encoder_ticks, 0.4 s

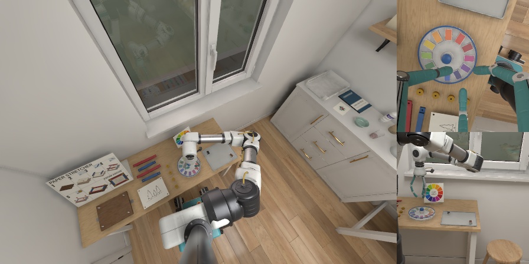R joints 53 40 -74 121 -119 96 82, 333 -77 928, 0 0 -100, -99 12 0, 42, tips 0 -27 199, 23 14 200, -24 14 200. Torso joints 490. Base. Camera 37 -28 1996, 44 -15 -89, -33 -94 0
2653,2505,1205,3425,697,3141,2984,42,0,-27,199,23,14,200,-24,14,200,490,0,0,2048

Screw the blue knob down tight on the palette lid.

done
